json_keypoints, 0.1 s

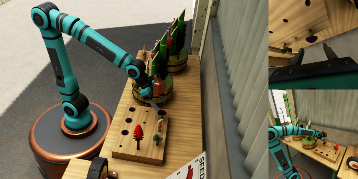R 598 -225 151, 57 -27 -77, 44 90 1, 65. Camera 525 -1152 971, -5 79 -62, 100 6 0
{"arm": {"points": [529.1, -192.1, 243.8, 579.1, -262.9, 150.6, 616.2, -186.3, 151.1]}}

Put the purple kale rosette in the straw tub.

{"arm": {"points": [533.2, -194.7, 231.8, 583.7, -266.8, 139.8, 621.6, -190.6, 140.3]}}
